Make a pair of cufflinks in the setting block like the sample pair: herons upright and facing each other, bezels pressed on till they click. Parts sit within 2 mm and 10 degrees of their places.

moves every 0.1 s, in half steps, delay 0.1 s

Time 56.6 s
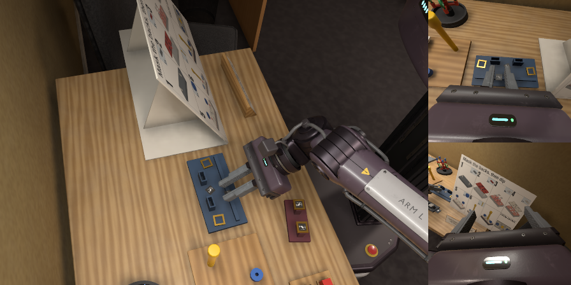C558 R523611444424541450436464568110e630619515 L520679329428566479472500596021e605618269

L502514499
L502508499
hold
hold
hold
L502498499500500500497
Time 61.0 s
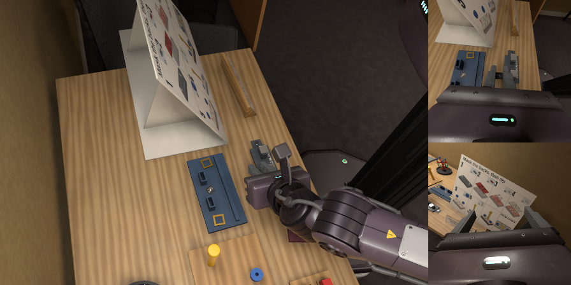C558 R523611444424541450436464568110e630619515 L538673342479566572596501527015e619604261

L535502523
L520504512
L509508505
L505510502
L503510501
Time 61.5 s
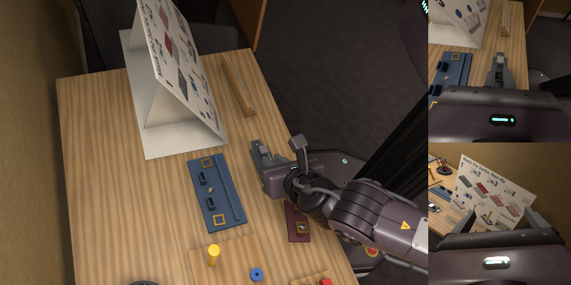C558 R523611444424541450436464568110e630619515 L545675347479566573596499528015e622604260

L502508499
hold
hold
L503500501
hold
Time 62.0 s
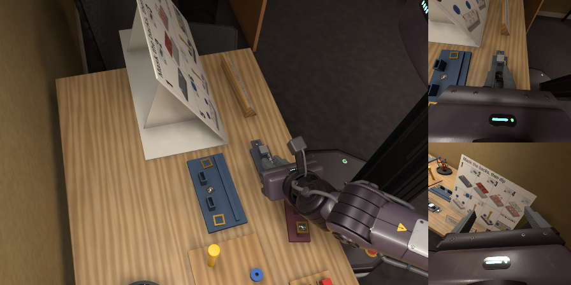C558 R523611444424541450436464568110e630619515 L545677347479565573596499528015e621604260

hold
hold
L502498499500500500506
hold
hold
hold
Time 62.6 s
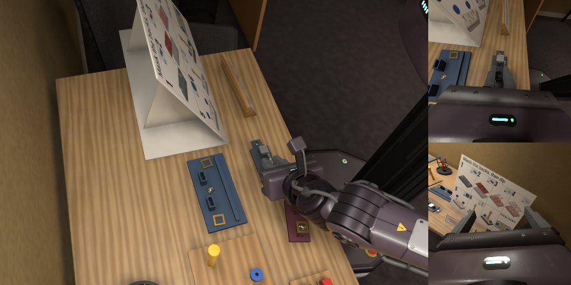C558 R523611444424541450436464568110e630619515 L545677347479565573596499528015e621604260

hold
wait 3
L503494501
L503490501500498500478
L500488500500490500500
L498490501501478502500
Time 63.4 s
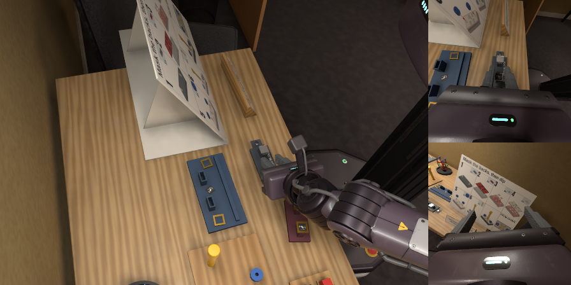C558 R523611444424541450436464568110e630619515 L545676347479566573596499529021e622604260

L496492500501462502500
L493494498501450502500
L494496496501444502500
L493498494501442502500
L493498494501442502500
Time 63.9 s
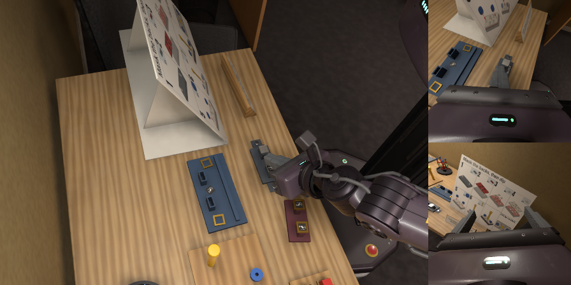C558 R524611444424541450436464568110e630619515 L544674347453565560579500561000e629601259

L493498494501442502500
L495498493501442502500
L496500491501442502500e471530507
L496498491501442502500
L496496491499444503500
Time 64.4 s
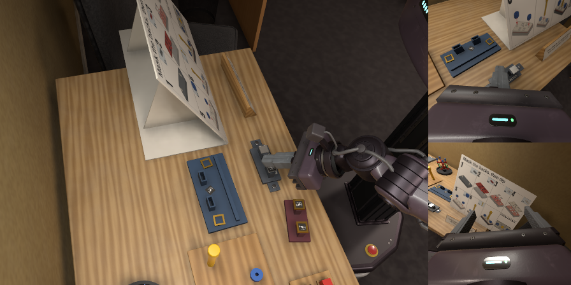C558 R523611444424541450436464568110e630619515 L542674345428564527535499594000e627606260

L501500491498454501500
L502502493500466500500e455540522
L502500495500472500500e439526524
L500498496499474503500
L502500499501474502500e374480550
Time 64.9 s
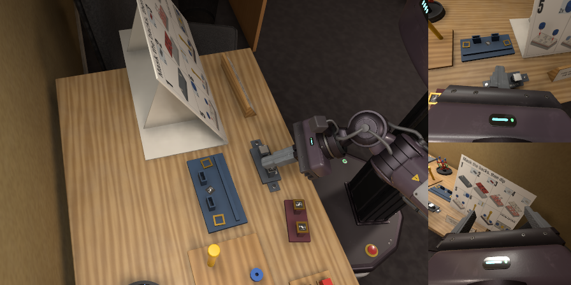C558 R523610444424541450436464568110e630619515 L541674344423564497496499600000e614617265

L500500496500476500500e368458557
L501498491498476501500
L501498491498480501500
L503500497498486501500
L504502500
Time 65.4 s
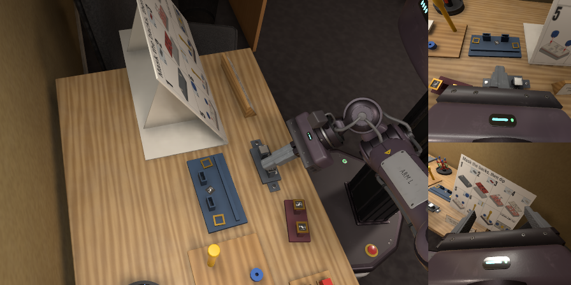C558 R523611445424541450436464568110e630619515 L541674343425563481475500597000e585606278

L502500499501498502500
hold
hold
hold
L504506500e504508499
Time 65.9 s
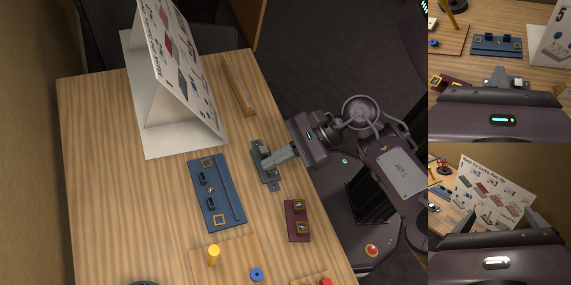C558 R523611444424541450436464568110e630619515 L541675342425563479472500596000e583605281

L504514500e504510499
L506512500498500501500e506506500
Le506502498
L506500500500500500500
L509498501
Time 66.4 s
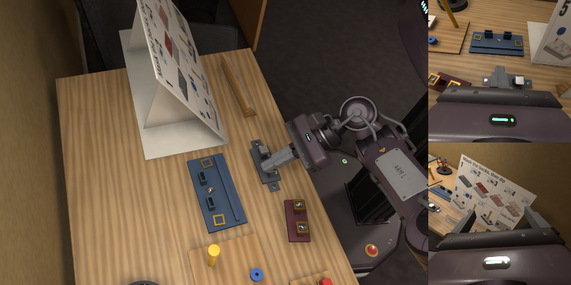C558 R523611444424541450436464568110e630619515 L542677343425563478472500596000e583605280

Le507502495
L506498500
L504498499
L501496497500500500523
L501494497
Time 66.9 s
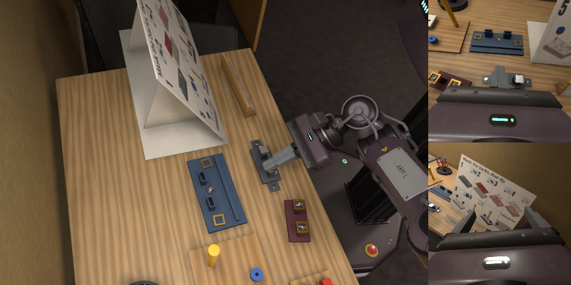C558 R523611445424541450436464568110e630619515 L542677343425563478472500596000e583604280

L504490500
L510486503e507496491
L512486504e506494493
L511492500e503496497
Le504502499
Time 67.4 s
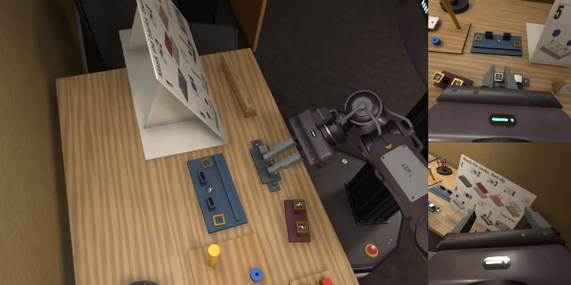C558 R523611445424541450436464568110e630619515 L544674343425563478472500596023e584603279

hold
hold
hold
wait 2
L502492499
L502482499
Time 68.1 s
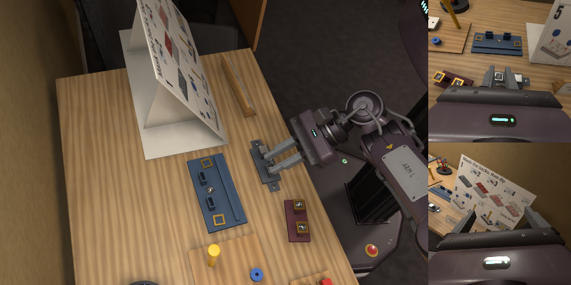C558 R523611445424541450436464568110e630619515 L544674343425563478472501596023e584603279

L498470494e534512476
L494466490e545520467
L496476489e547524471
Le542526477
Le542528481
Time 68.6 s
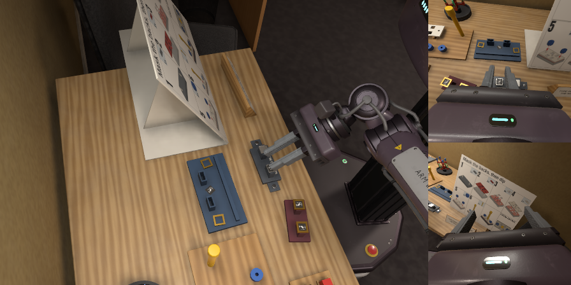C558 R523611444424541450436464568110e630619515 L542667342426563478472501596023e592606273

Le539530485
Le539530489
Le535528490
Le532528494
Le529530497
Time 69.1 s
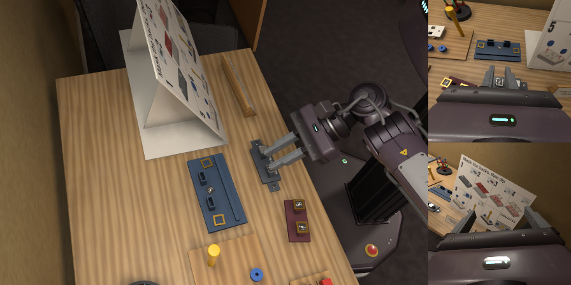C558 R523611444424541450436464568110e630619515 L542667342425563478472501596023e604615268

Le528530500
Le527532502
Le523530504
Le522534506
Le521536509
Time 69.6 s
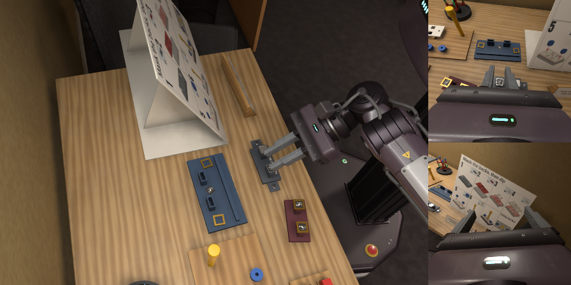C558 R523611444424541450436464568110e630619515 L542667342425563478472500596023e610621268

Le520536512
Le519538516
Le518540519
Le515542522
Le515544526
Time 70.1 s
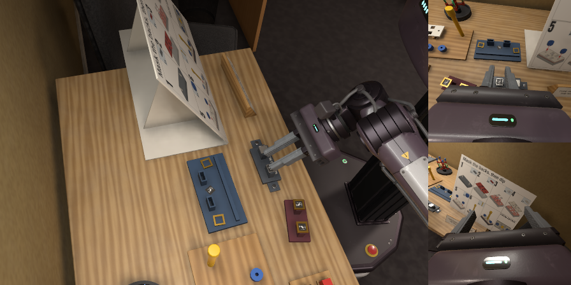C558 R523611444424541450436464568110e630619515 L542667342425563478472500596023e615631272

Le514546531
Le514546535
L500500500500502500505e512542536
L497498497502514495500e517522515
L491498493502528488500
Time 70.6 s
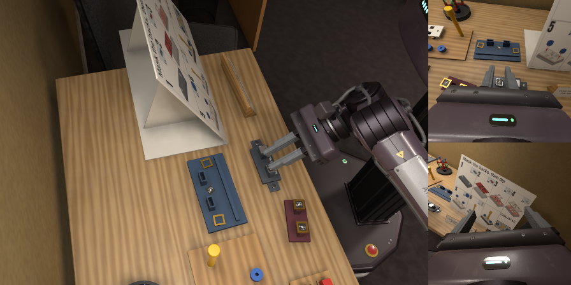C558 R523611445424541450436464568110e630619515 L542668342425564480474500597023e619643280

L482502488502544482500
L475506480501556476500
L469506471499562475500
L467506472497564475500
L467504470494566474500
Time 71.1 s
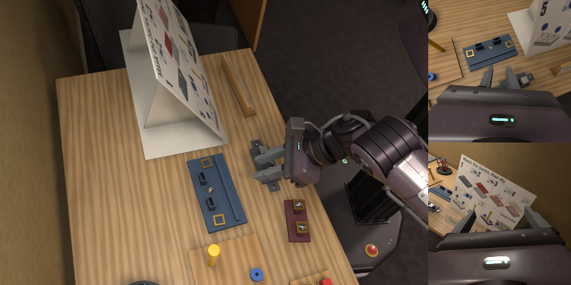C558 R523611444424541450436464568110e630619515 L535669337438577512521501598028e622626267

L468504468490566476500
L470506467487564477500e441490513
L472508468485564478500e424476515
L471506464484564481500e417462518
L470506462481564484500e414454523
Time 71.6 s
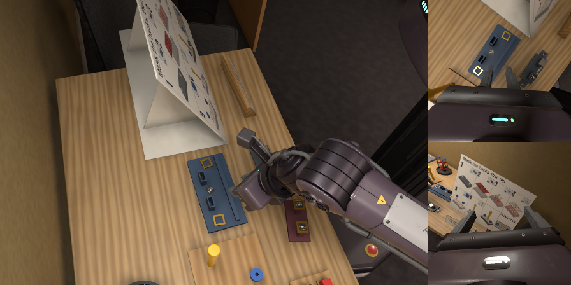C558 R523611444424541450436464568110e630619515 L525671327475592531578500563028e605617269

L476504466478562487500e416442527
L479504469477558490500e427432527
L483508472481546495500e443444525
L485514478488530498500e462464519
L489526483494514500500e477484513
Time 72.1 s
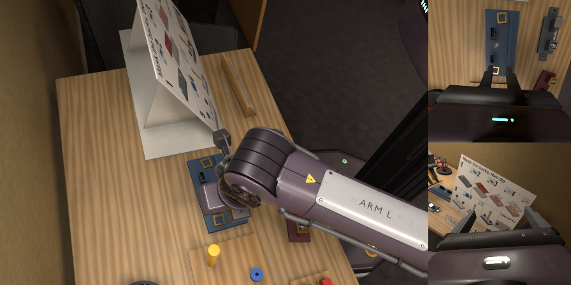C558 R523611445424541450436464568110e630619515 L520674320495597522597500523028e590604274

L493534488e486490508
L498530494500500500500e491494506
L499516498500500500500e491496506
hold
L503500501
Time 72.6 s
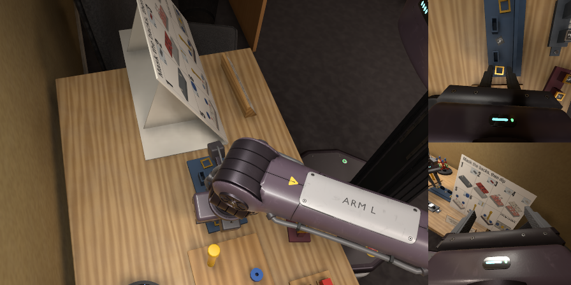C558 R523611444424541450436464568110e630619515 L518680318496598521598500519028e587601276

hold
hold
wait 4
L504510499
L503520497500502500500
L501518497e493494505
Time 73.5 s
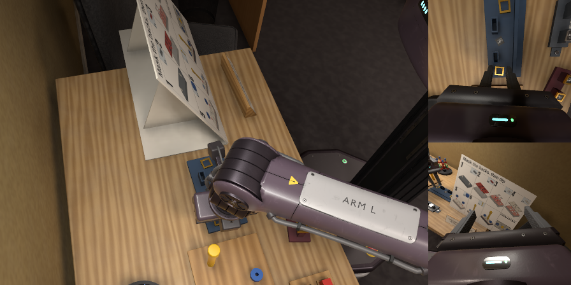C558 R523611444424541450436464568110e630619515 L518681318496598520598500519028e588601275

L502510499e497492503
Le499498503
hold
L502500499
L502500499500500500497
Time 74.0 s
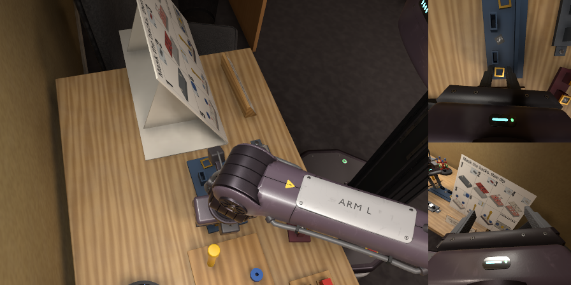C558 R523611444424541450436464568110e630619515 L518684317496598521598500518028e587601276

hold
hold
hold
L502500499500500500497
hold
L502500499500500500497
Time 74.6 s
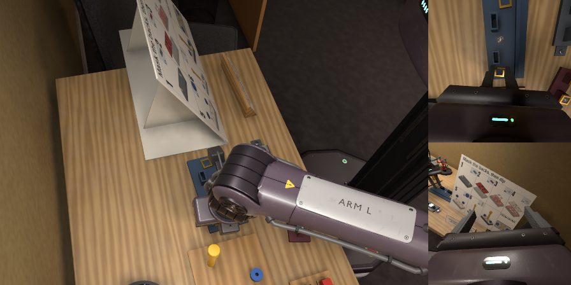C558 R523611444424541450436464568110e630619515 L518684317496598521598500518023e587601276

hold
L502500499500500500497
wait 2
L502490499
L502478499e500480500
L503466501e497468499
L503460503e498464501
L509458505e502468499
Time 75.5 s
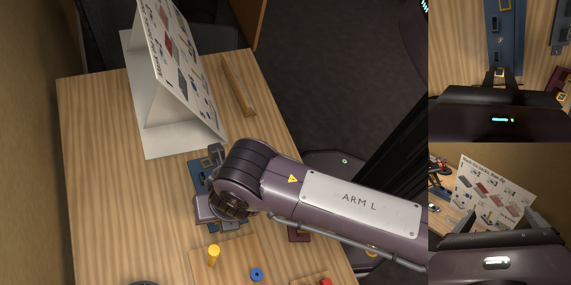C558 R523611444424541450436464568110e630619515 L518680317496598521598500518021e587597275

Re494496502 L515458511e505468496
L535470529500498500500e512478491
L552482550500494500500e516488485
L566492564500492500500e515500490
L572494573500492500500e510504492
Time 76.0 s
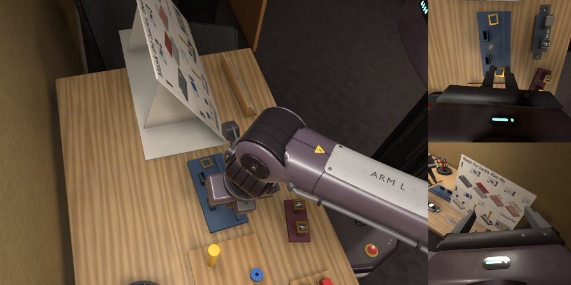C558 R523611444424541450436464568110e630619515 L525672324496598520598500520021e590590273

L577494575500492500500e506502493
L573496570502494499500e501506502
L559504556502494499500e495506504
L541512540e491508506
L523518521500498500500
